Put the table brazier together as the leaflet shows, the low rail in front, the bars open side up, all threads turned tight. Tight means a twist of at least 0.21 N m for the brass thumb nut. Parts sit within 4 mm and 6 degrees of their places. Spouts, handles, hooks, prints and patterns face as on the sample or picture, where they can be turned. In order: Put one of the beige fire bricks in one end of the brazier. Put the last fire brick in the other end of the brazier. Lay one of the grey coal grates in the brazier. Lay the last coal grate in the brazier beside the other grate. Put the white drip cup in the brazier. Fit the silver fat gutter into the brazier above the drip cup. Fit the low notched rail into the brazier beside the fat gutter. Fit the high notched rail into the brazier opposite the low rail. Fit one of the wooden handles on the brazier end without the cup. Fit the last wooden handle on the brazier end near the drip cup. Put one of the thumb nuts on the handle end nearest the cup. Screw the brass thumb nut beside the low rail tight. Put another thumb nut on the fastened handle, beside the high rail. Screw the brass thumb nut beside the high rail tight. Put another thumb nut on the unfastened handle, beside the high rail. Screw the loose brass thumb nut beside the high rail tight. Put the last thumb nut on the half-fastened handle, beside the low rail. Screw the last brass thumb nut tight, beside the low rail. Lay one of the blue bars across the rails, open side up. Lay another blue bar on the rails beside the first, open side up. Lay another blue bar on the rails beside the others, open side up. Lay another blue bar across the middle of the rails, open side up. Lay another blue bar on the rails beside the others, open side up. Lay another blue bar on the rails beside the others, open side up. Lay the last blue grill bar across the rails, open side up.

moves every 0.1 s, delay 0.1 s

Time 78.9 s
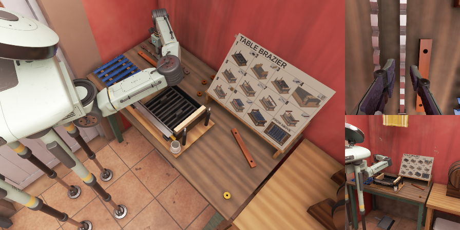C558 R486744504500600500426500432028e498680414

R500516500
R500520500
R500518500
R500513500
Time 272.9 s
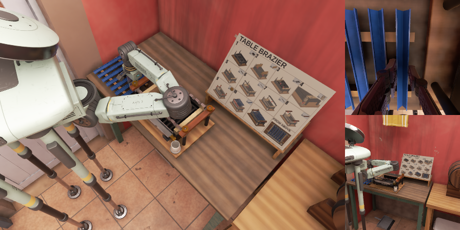C558 R452747450500600500568500426021e504681376

R501463500e495480496
R502451499
R504443496
R508443492
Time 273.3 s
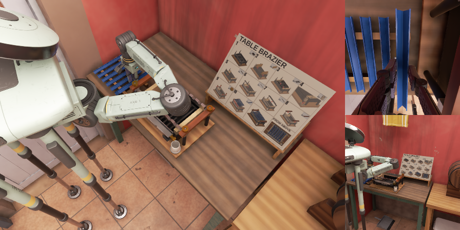C558 R453731450500600500568500426021e502674374

R513445488
R518450483500500499500
R527463474
R535477466500500499500e491506453
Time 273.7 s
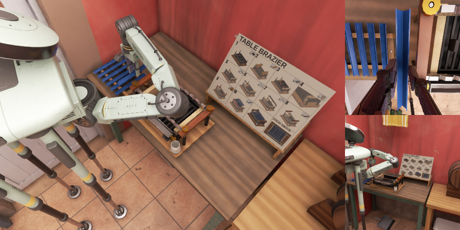C558 R458710444501600501568500427021e500668367

R540491461500501499500e484504442
R543498459501501499500e475500436
R544502458501500498500e470499438
R544503457e466498443
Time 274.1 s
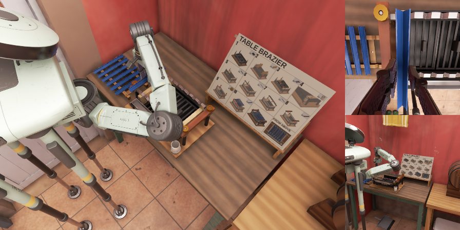C558 R475706428501600503567501426021e493670345

R543503458500500498500e468502452
R543503459e467500458
R543503459501500498500e471506464
R543503459e471503469
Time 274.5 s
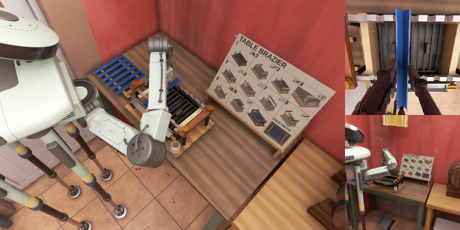C558 R490707413503600503568500426021e480671324

R543503458501500498500e473503474
R541504460e479505480
R532507468e488511486
R524512477500500499500e493513490
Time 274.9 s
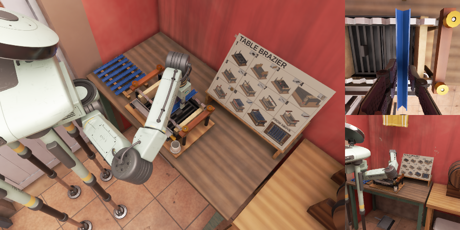C558 R509709394505600505568501426021e469673313

R514515488e496511493
R505515496
R500510500
hold
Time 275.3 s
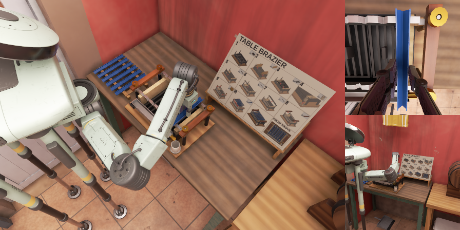C558 R513715389506600505568500426021e467677310

hold
hold
R500505501
R500509500
R499510500
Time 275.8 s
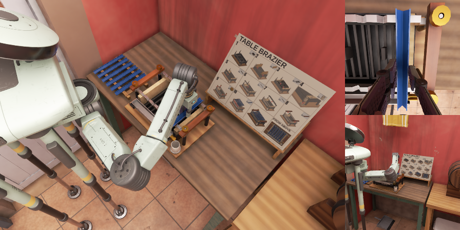C558 R513716390506600505568500426021e467678310

R500508500
R500505500
hold
hold
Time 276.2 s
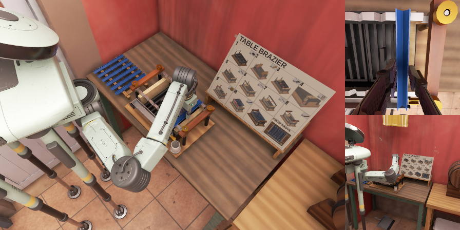C558 R513719390506600505568500426021e467680310

R500500500500500500510
R500500500500500500503
R500494500
R500483500
R496474503500500500504
